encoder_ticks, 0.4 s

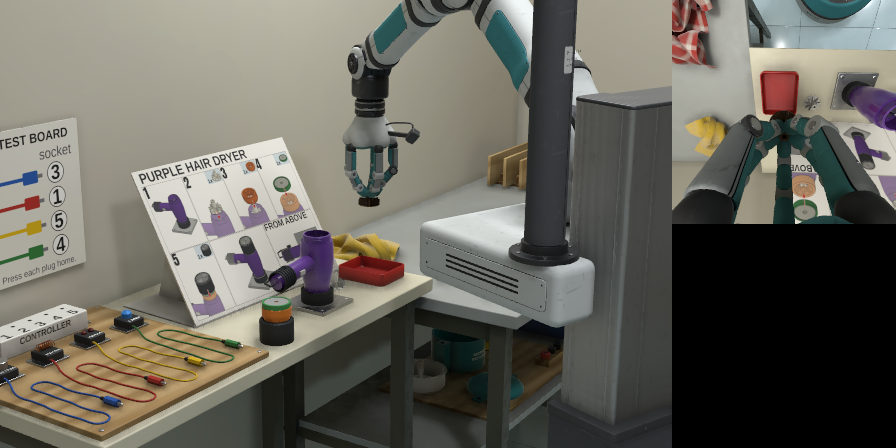R joints 8 45 76 0 59 -66, 700 -85 187, 0 0 -100, 53 85 0, 8, tips 0 -11 146, 12 -4 146, 8 10 145, -7 10 146, -12 -3 145. Torso joints 777. Camera -1031 1162 706, 80 -54 -27, -56 -83 0
2136,2563,2911,2051,2719,1298,8,0,-11,146,12,-4,146,8,10,145,-7,10,146,-12,-3,145,777

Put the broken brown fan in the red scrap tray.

2143,2664,2899,2048,2625,1275,0,0,-6,142,2,-1,140,2,3,140,-1,2,140,-2,-1,140,777
